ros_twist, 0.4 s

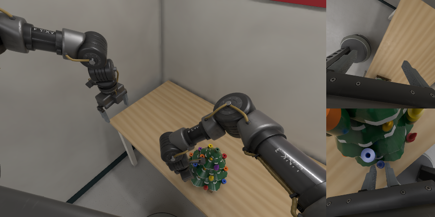R 388 -57 92, 16 -30 -94, -89 -46 0, 22. L 501 300 337, 0 0 -100, 94 -34 0, 110. Base. Camera 128 15 814, 66 13 -74, 19 -98 0

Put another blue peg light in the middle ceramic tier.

right_twist: {linear: {x: -0.118, y: -0.037, z: 0.097}, angular: {x: 0.01, y: 0.00, z: -0.26}}
right_gripper: {position: 0.022}
left_twist: {linear: {x: 0.000, y: 0.000, z: 0.000}, angular: {x: 0.00, y: 0.00, z: 0.00}}
left_gripper: {position: 0.110}
cmd_vel: {linear: {x: 0.000, y: 0.000}, angular: {z: 0.000}}
